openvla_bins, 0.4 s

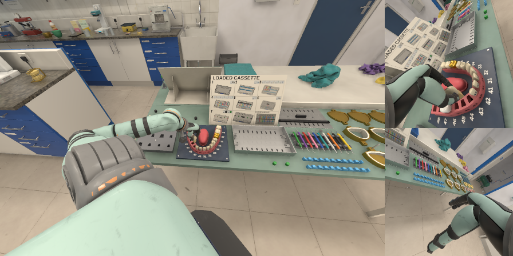R 483 248 267, 5 68 73, 78 -49 39, 81, tips 13 -10 103, 18 89 104, 3 90 105. L 10 48 689, 6 67 74, -80 47 -37, 7, tips 13 -26 104, 13 -55 105, 5 -38 53. Base. Head 52 45. Camera 1430, -5 -68 -74

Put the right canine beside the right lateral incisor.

128 128 128 128 128 128 255 128 128 128 128 128 128 128 128 128 129 143 144 128 130 131 0 128 128 128 128 128 128 128 128 128 128 128 128 128 128
